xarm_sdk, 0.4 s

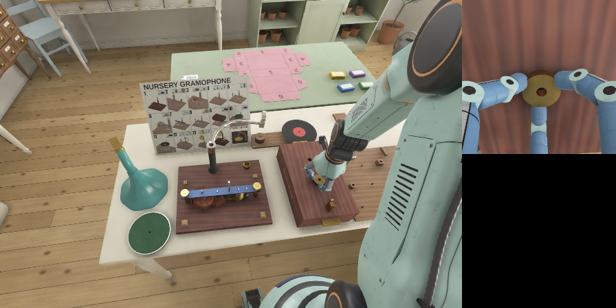R 369 -159 93, 5 -4 -100, -57 -82 1, 31, tips 0 -21 146, 22 13 146, -20 11 145. Base. Head -8 54. Camera 43 199 759, 58 -8 -81, -14 -99 0
arm.set_servo_cartesian([369.1, -158.9, 92.7, 179.7, -3.3, -34.5])
arm.set_gripper_position(185)
arm.move_thumb(0.0, -21.5, 145.9)
arm.move_index(22.1, 13.2, 146.3)
arm.move_middle(-20.3, 11.3, 145.5)
base.move(0.0, 0.0, 0.0)
head.move(-8.1, 54.0)

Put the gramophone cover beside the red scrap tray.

arm.set_servo_cartesian([368.2, -158.3, 94.4, 179.7, -3.6, -34.5])
arm.set_gripper_position(232)
arm.move_thumb(0.0, -27.0, 146.1)
arm.move_index(26.3, 15.9, 146.6)
arm.move_middle(-24.6, 13.9, 146.0)
head.move(-8.3, 54.0)
